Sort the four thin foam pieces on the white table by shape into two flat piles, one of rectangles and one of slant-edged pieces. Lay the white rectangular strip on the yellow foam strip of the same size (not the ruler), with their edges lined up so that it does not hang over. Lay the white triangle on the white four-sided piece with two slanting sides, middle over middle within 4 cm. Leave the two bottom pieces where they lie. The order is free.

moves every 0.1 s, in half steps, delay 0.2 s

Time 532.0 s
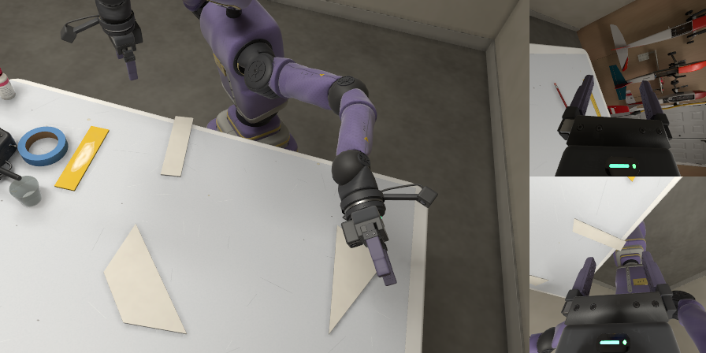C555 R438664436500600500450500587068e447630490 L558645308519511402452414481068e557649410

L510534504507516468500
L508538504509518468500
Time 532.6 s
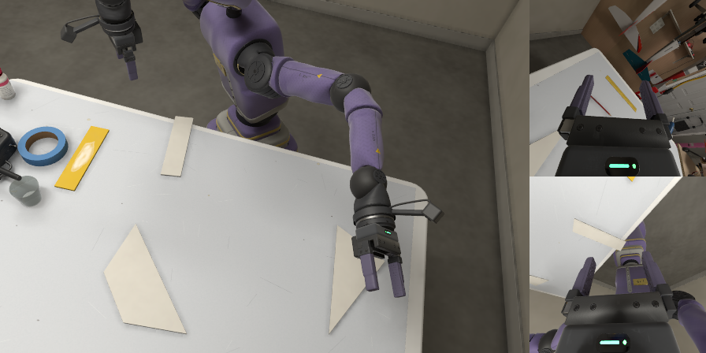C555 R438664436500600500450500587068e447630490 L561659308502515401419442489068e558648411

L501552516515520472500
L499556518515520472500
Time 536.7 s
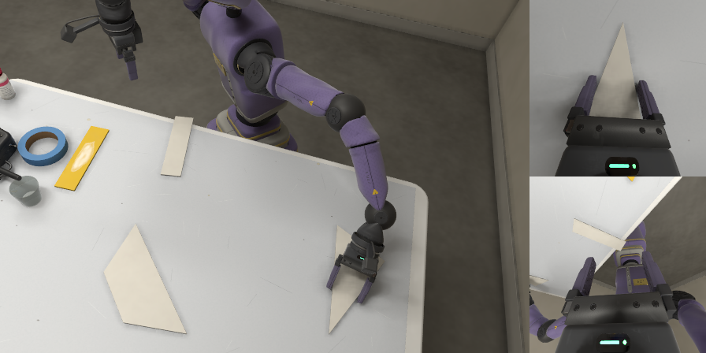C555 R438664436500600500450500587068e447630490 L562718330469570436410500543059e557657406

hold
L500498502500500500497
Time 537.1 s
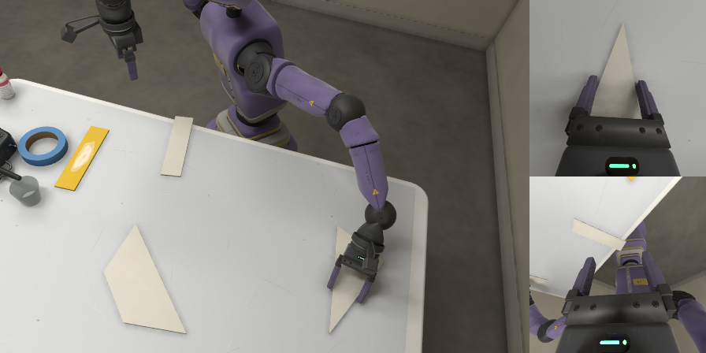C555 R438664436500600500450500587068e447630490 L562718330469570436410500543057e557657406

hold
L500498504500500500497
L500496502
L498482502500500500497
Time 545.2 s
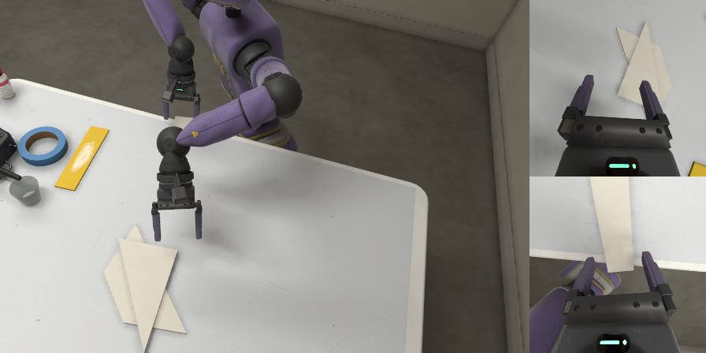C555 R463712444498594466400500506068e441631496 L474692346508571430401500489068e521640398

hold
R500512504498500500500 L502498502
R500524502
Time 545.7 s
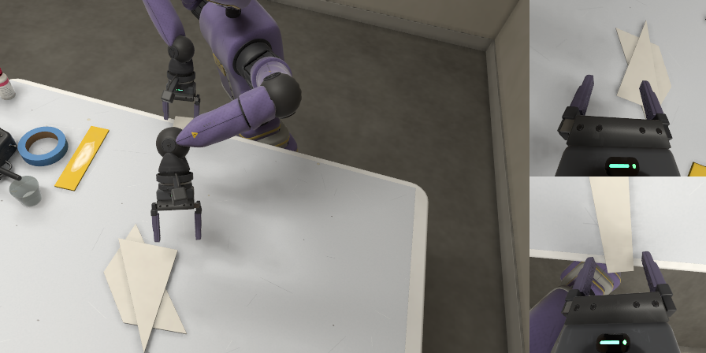C555 R463713444498594466400500506068e441631495 L474692345508571430401500489068e521640398

R500520504
R502514504
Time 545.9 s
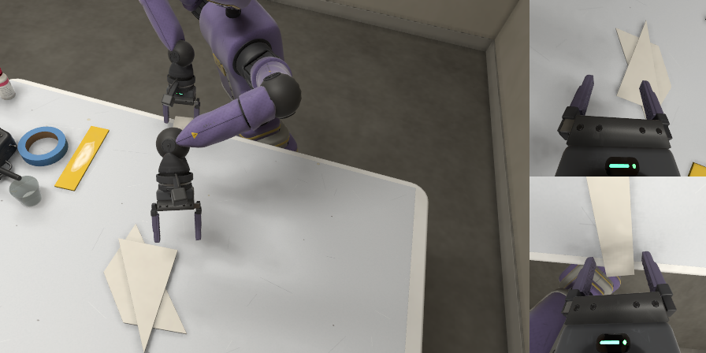C555 R463716443498594465400500506068e441633493 L474693345508571430401500489068e520640398

hold
hold
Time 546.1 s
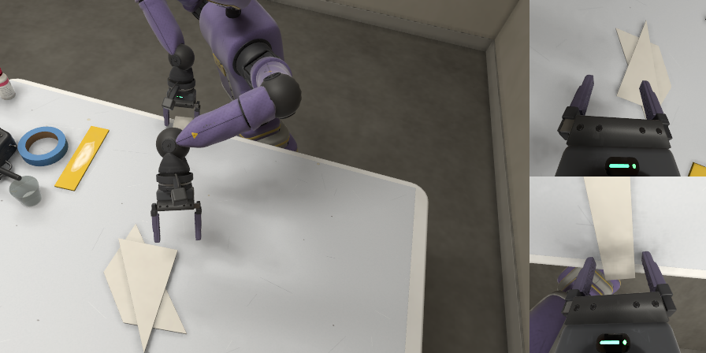C555 R463718443498594465400500506068e440634492 L474693345508571430401500489068e520640398

hold
R502502504500500500486
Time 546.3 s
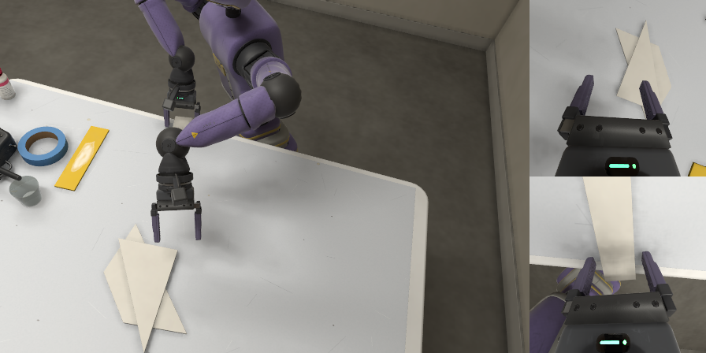C555 R463719444498594465400500506068e440634491 L474692345508571430401500489068e521640398

hold
hold
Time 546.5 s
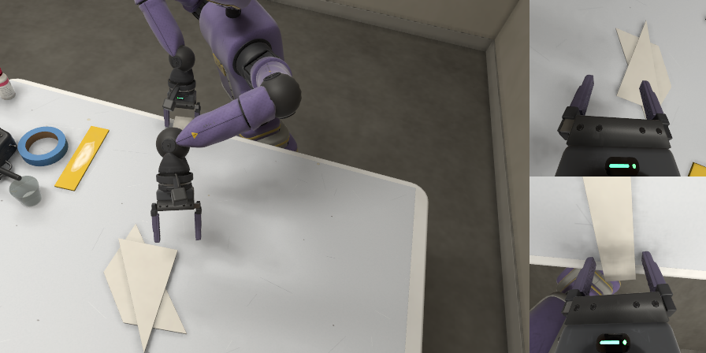C555 R463719444498594465400500506068e440634491 L474692345508571430401500489068e520640398

hold
hold
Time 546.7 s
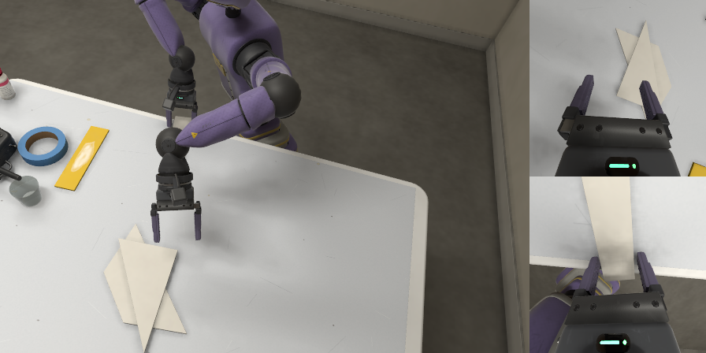C555 R463719444497594465400499506054e441634491 L474693345508571430401500489068e521640398

hold
R504500502500500498497
R504500502500500496500
hold
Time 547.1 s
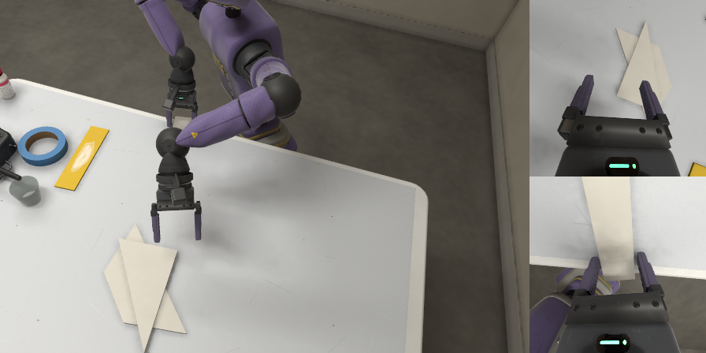C555 R463719444497594466400499506054e441634491 L474693345508571430401500489068e521640398

R502502502500500498497
hold
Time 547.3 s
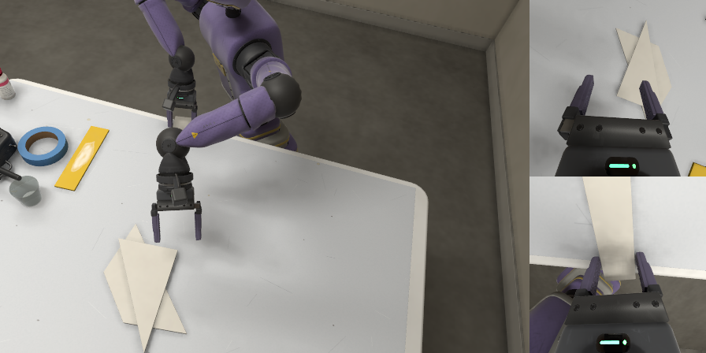C555 R463719444498594466400500506051e440634491 L474692345508571430401500489068e521640398

R502502502498500500497
hold
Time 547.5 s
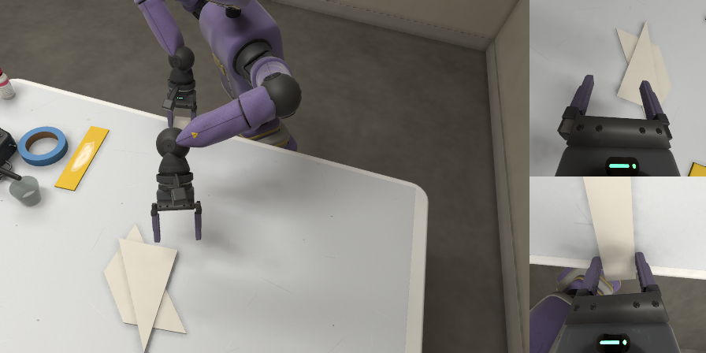C555 R463719444498594466400500506049e440634491 L474692345508571430401500489068e521640398

R502498502500500498497
R500486502
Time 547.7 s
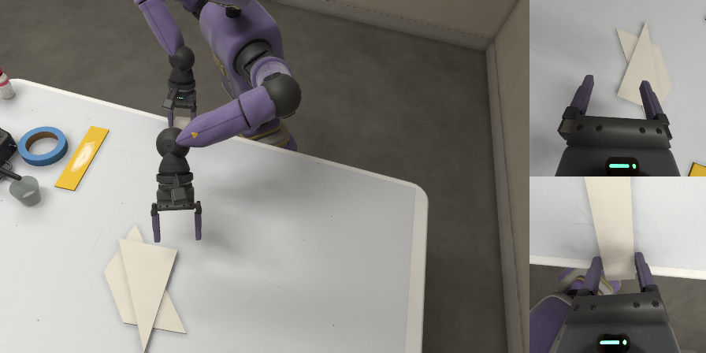C555 R463719444498594465400500506047e440634491 L474692345508571430401500489068e521640398

R492470502500500500497
R466468497500502500500
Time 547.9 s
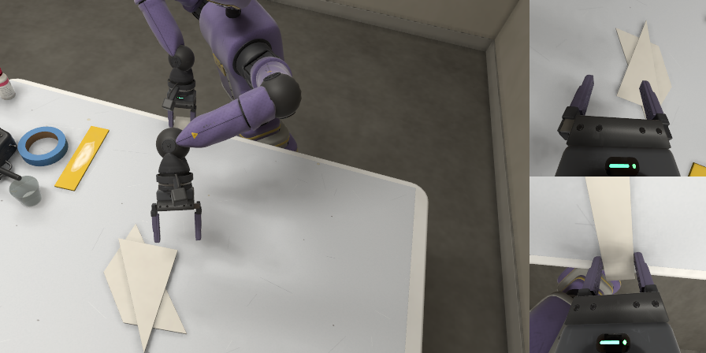C555 R463718443499594465400501506045e440634492 L474693345508571430401500489068e520640398

R438476490500506500497
R418488485500506500500e463522529
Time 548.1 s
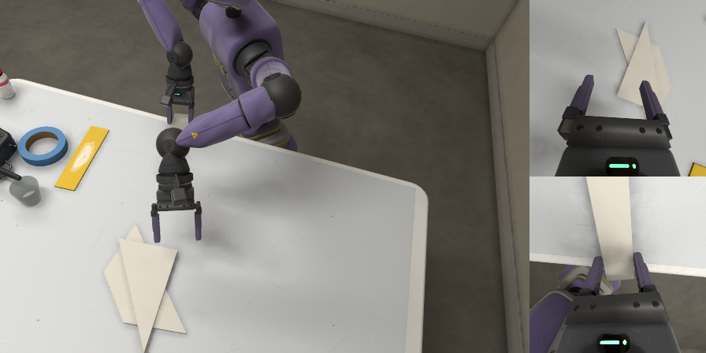C555 R460714443498594466400501507044e439633496 L474692345508571430401500489068e521640398

R409498483500506500497
R407500483500508500500
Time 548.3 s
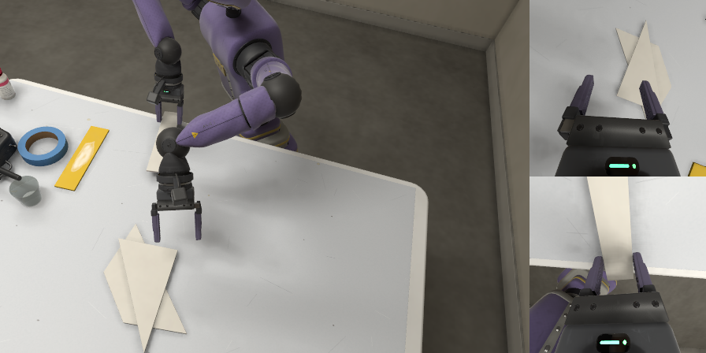C555 R453713442498594466400501509042e437633498 L474692345508571430401500489068e520640398

R404500485500508502497
R404500485500508502500e464554509
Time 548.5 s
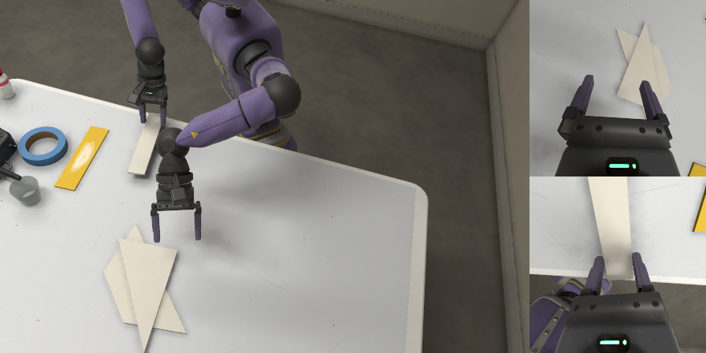C555 R443713439498594466401501511041e433637501 L474692345508571430401500489068e520640398

R407502483500508502500e464564505
R410508485498508502497e472560497
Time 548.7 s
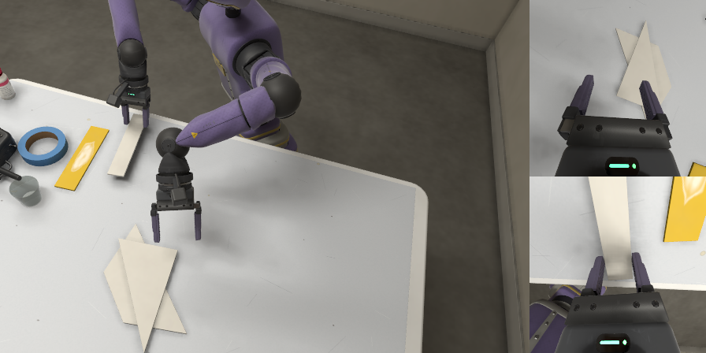C555 R432713437497594466401501514039e429641503 L474692345508571430401500489068e521640398

R418510487498508502500
R440508490500506502500
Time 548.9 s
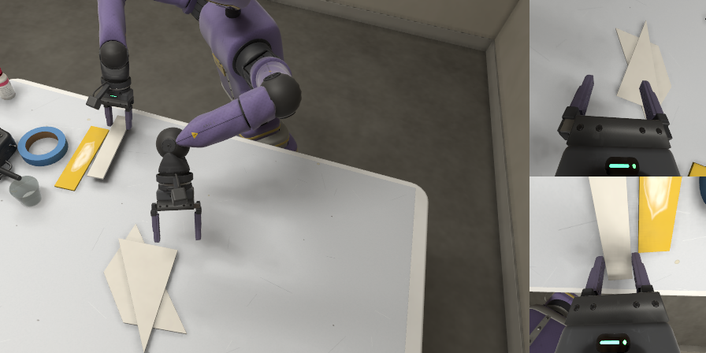C555 R422713435496594467401501516039e425648504 L474692345508571430401500489068e521640398

R462504493500504502497
R482500497
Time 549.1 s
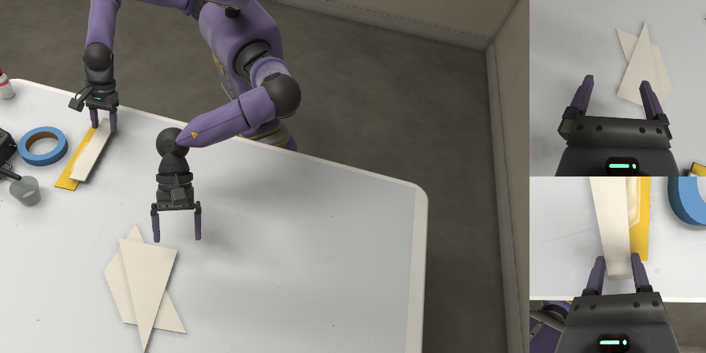C555 R413715434495594466402502519038e423653504 L474692345508571430401500489068e521640398

R496500502
R500498502500500502497
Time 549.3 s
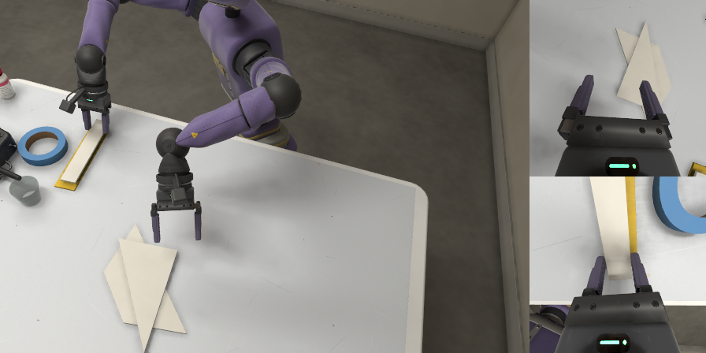C555 R410715433494594467402501520037e422655503 L474693345508571430401500489068e521640398

hold
hold
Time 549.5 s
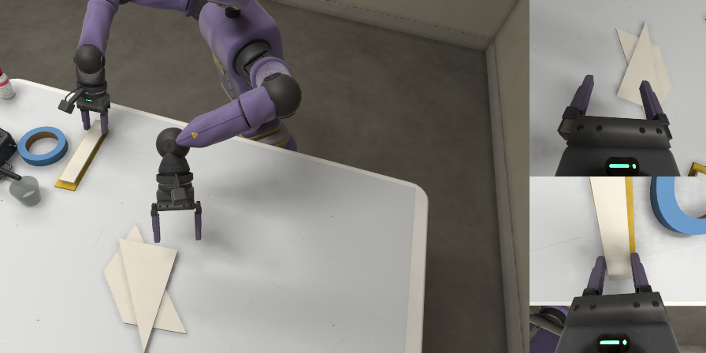C555 R410715433494594467402501520036e422655503 L474692345508571430401500489068e521640398

R498502494
R494506486498500502497
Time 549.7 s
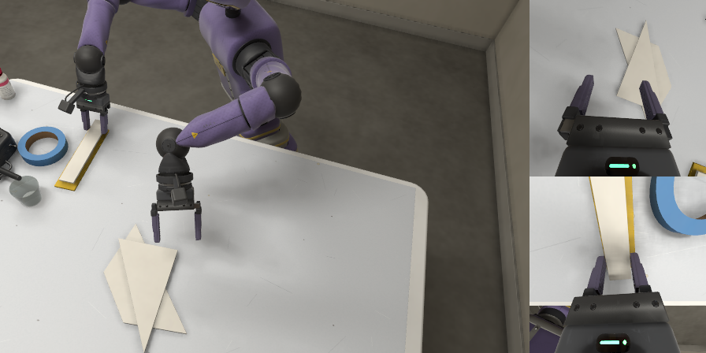C555 R409715433494594467402500520035e422655502 L474692345508571430401500489068e521640398

R494510488
R498510496
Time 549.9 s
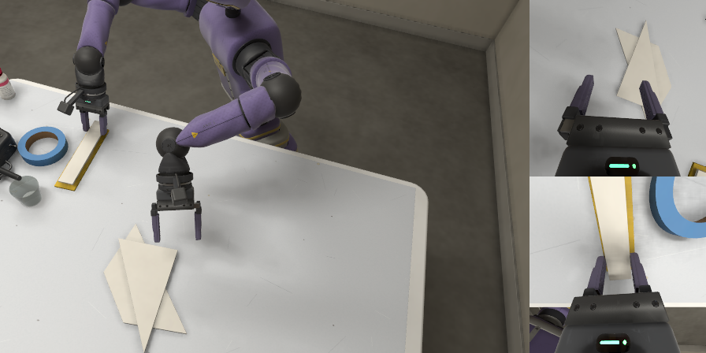C555 R409716431493594466402500520035e423656501 L474692345508571430401500489068e521640398

R500504500
R500500502500500500534
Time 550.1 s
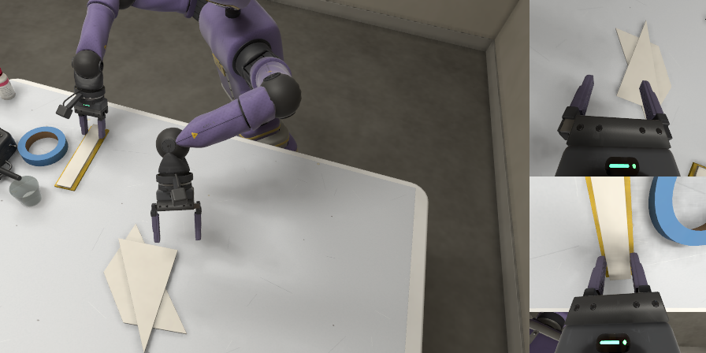C555 R408717430493594466402500520034e423657500 L474693345508571430401500489068e521640398

hold
hold
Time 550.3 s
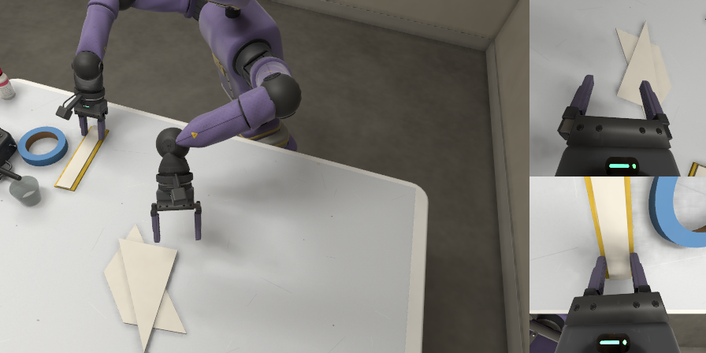C555 R408718429493594466402500520034e423657499 L474692345508571430401500489068e521640398

hold
hold
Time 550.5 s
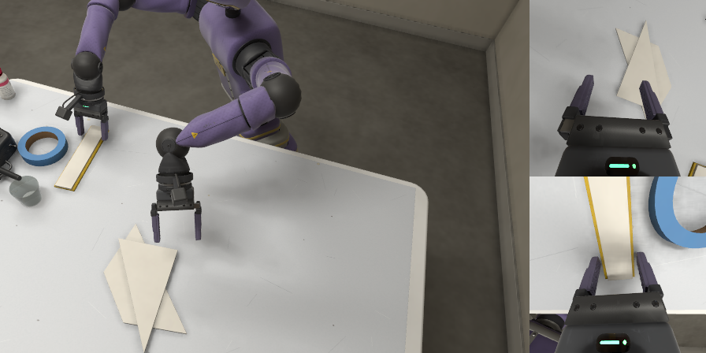C555 R408718429493594466402500520067e423658499 L474692345508571430401500489068e521640398

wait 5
R504498504
hold
hold
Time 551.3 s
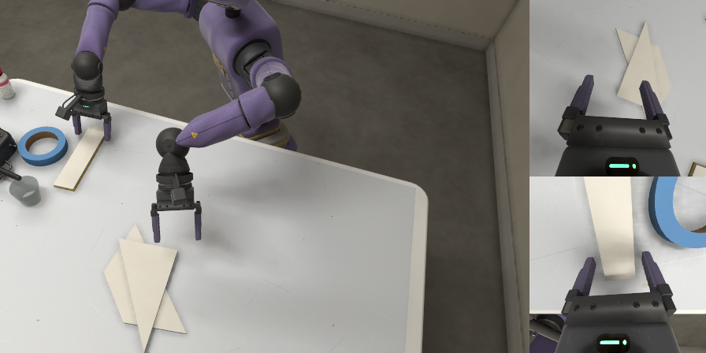C555 R408718429493594466402500520068e423657499 L474692345508571430401500489068e521640398

hold
R504480506
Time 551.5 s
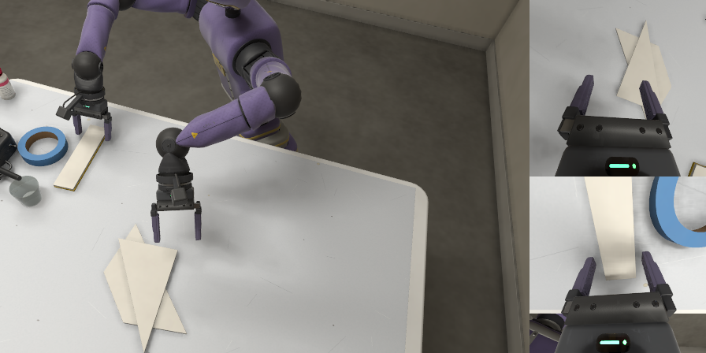C555 R408718430493594466402500520068e423657499 L474692345508571430401500489068e521640398

R508462510
R517450529
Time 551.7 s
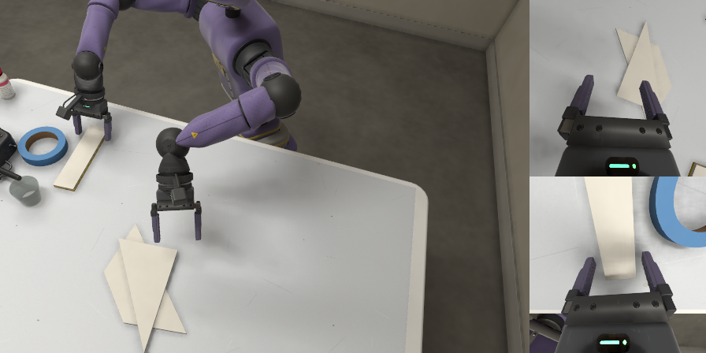C555 R408716430493594466402500520068e423656500 L474693345508571430401500489068e521640398

R528442549 L502498504
R538442563
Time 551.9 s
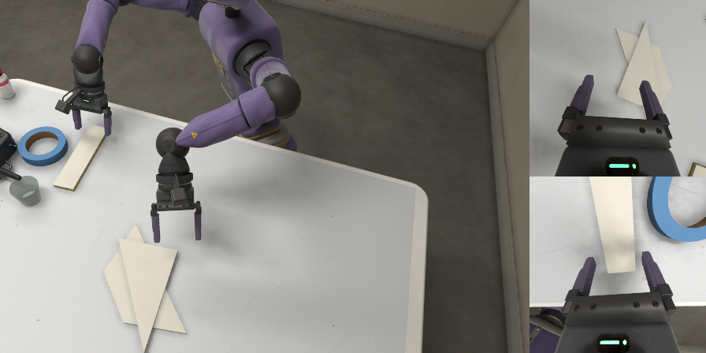C555 R409712431493594466402500520068e423655501 L474693345508571430401500489068e521640398

R542446569
R542452567
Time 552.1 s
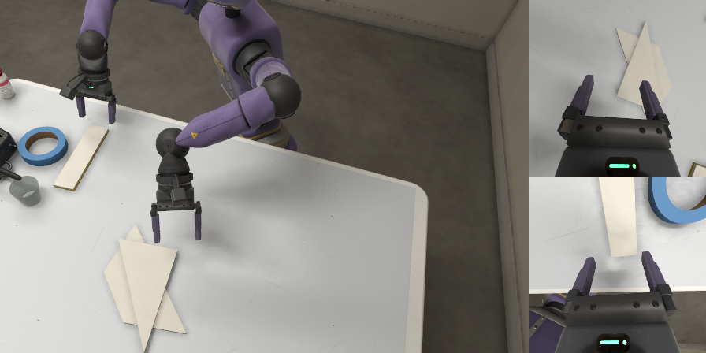C555 R414704439493594466402500520068e423648511 L474693345508571430401500489068e521640398

R538456561
R528468547e511482538
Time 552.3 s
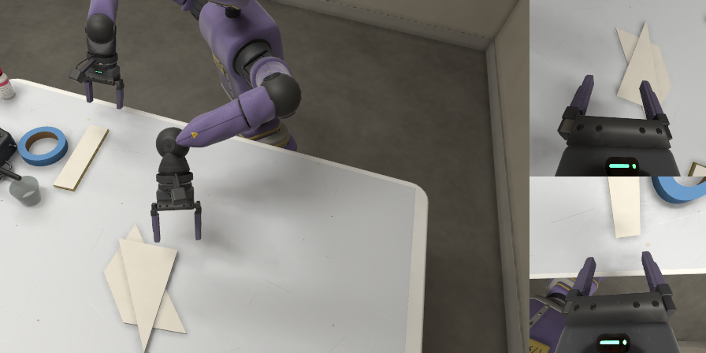C555 R417700444493594466402499520068e424646515 L474693345508571430401500489068e521640398

R519478533
R509488518
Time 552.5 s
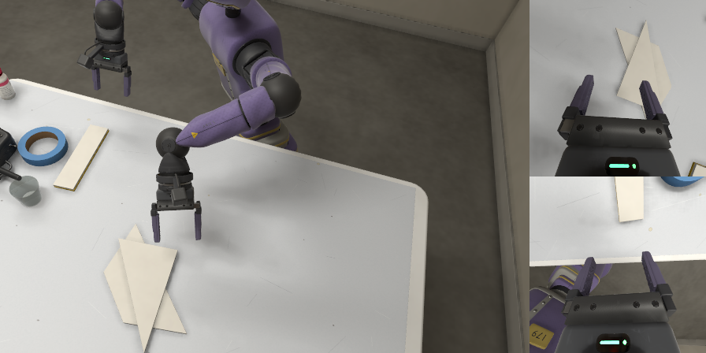C555 R421695450493594466402500520068e425643522 L474693345508571430401500489068e521640398

hold
R502500502
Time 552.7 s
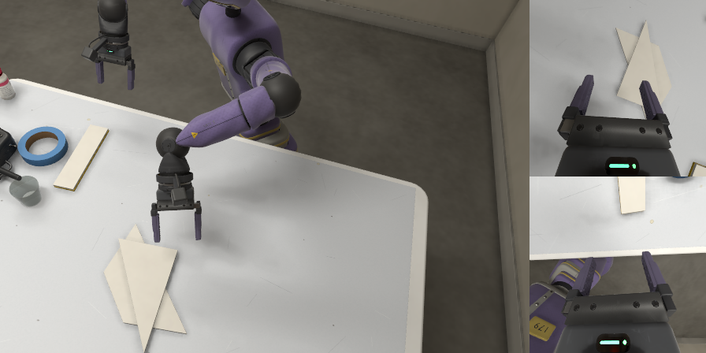C555 R422694453493594466402500520068e426642525 L474693345508571430401500489068e521640398

hold
hold
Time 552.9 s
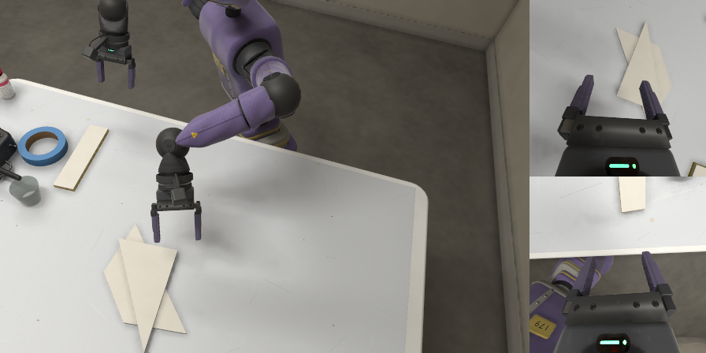C555 R422693453493594466402500520068e426641526 L474693345508571430401500489068e521640398

hold
hold
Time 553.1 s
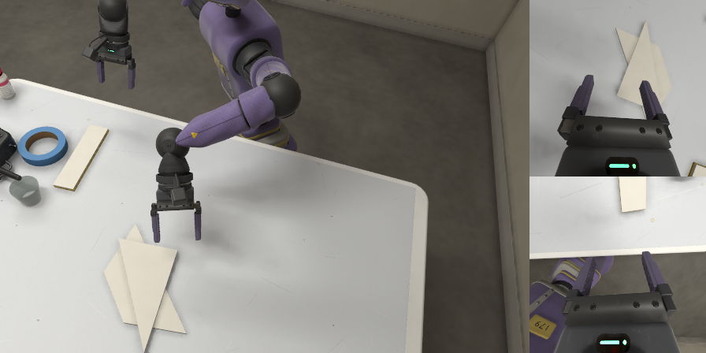C555 R423694453493594466402500520068e426641525 L474693345508571430401500489068e521640398

hold
hold
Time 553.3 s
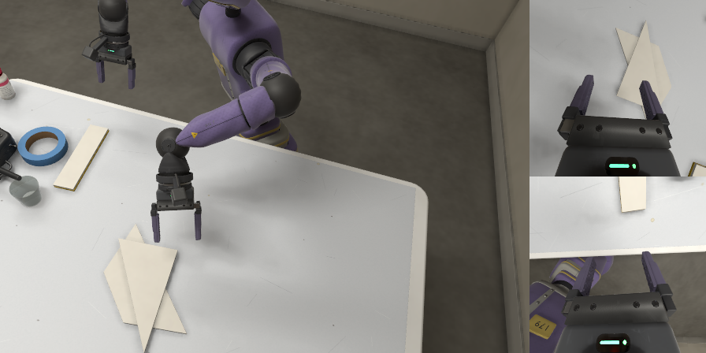C555 R423694453493594466402500520068e426641525 L474693345508571430401500489068e521640398

hold
hold
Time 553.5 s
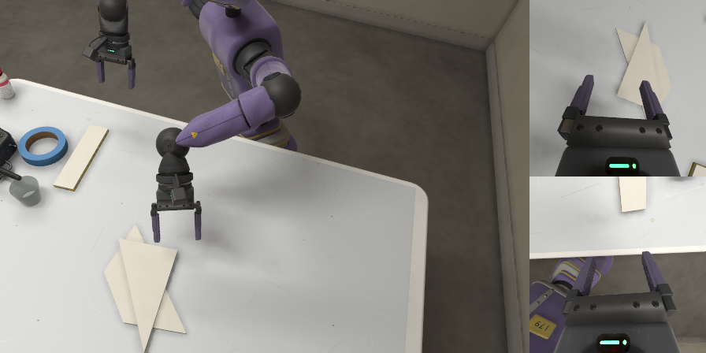C555 R423694453493594466402500520068e426641525 L474693345508571430401500489068e521640398

hold
hold
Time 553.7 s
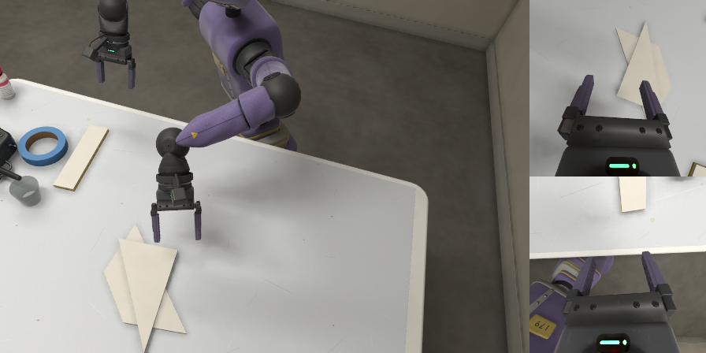C555 R423694453493594466402500520068e426641525 L474693345508571430401500489068e521640398

done
